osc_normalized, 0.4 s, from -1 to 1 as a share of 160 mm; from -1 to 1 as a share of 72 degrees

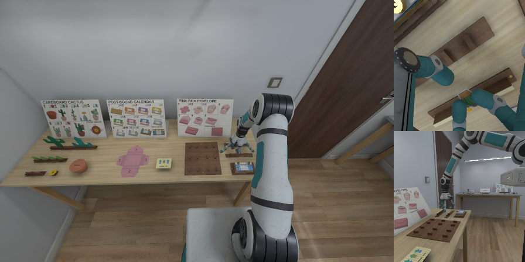R 619 -109 59, 0 0 -100, 100 0 0, 30, tips 0 -23 133, 110 -36 132, 13 19 133, -14 19 133, -110 -36 132. Base. Camera 21 184 936, 66 -2 -75, -3 -100 0

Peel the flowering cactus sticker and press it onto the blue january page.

[-0.414, -0.204, 0.002, 0.001, -0.003, -0.007, 0.62, 0.000, 0.000, 0.000, 0.007, -0.002, -0.005, 0.003, 0.001, -0.006, 0.000, 0.000, 0.000, 0.007, 0.002, 0.007, 0.000, 0.000, 0.000]
